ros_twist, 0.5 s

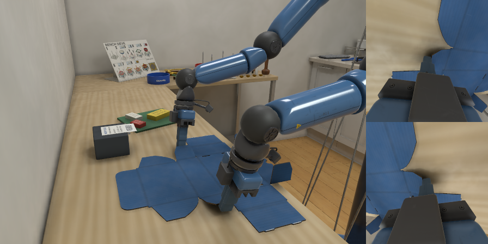R 669 -158 22, 16 21 -96, 6 -98 -21, 0. L 661 189 22, 17 -21 -96, -1 -98 21, 0. Base. Camera 909 673 432, -27 -90 -35, -96 29 -1

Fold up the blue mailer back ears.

right_twist: {linear: {x: -0.003, y: 0.064, z: 0.059}, angular: {x: 0.23, y: 0.00, z: 0.03}}
right_gripper: {position: 0.000}
left_twist: {linear: {x: 0.001, y: -0.062, z: 0.059}, angular: {x: -0.23, y: -0.03, z: -0.03}}
left_gripper: {position: 0.000}
cmd_vel: {linear: {x: 0.000, y: 0.000}, angular: {z: 0.000}}
